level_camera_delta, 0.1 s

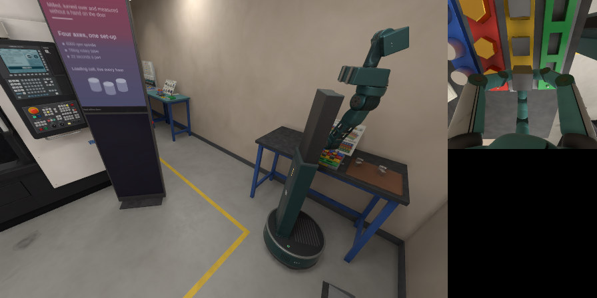R 847 676 1307, 0 100 -1, -97 0 -24, 29, tips 0 -25 151, 22 13 152, -16 9 150. Base. Camera 775, 2 50 87, 100 -4 0

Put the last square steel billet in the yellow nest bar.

R490517512500497501485t500522489i474480482m517490491 B500500500
